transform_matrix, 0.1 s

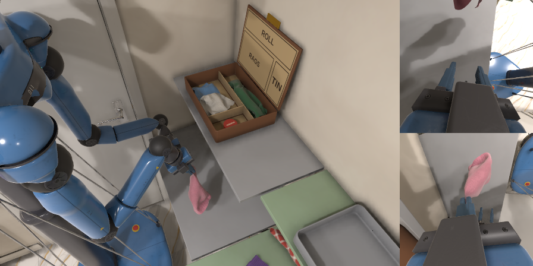R 438 -83 290, 41 3 -91, -91 -8 -41, 2. L 416 100 93, 7 -67 -74, -100 -5 -5, 49. Base. Camera 303 -669 1196, 20 63 -75, 93 -36 -5
right matrix: 0.086 -0.909 0.409 0.438 -0.996 -0.079 0.034 -0.083 0.001 -0.410 -0.912 0.290; gripper: 0.002
left matrix: -0.001 -0.998 0.071 0.416 -0.743 -0.047 -0.667 0.100 0.669 -0.053 -0.741 0.093; gripper: 0.049
base: 0.000 0.000 0.000

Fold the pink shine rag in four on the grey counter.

right matrix: 0.086 -0.909 0.408 0.437 -0.996 -0.078 0.034 -0.083 0.001 -0.410 -0.912 0.306; gripper: 0.000
left matrix: -0.001 -0.997 0.071 0.417 -0.746 -0.047 -0.664 0.100 0.666 -0.053 -0.744 0.094
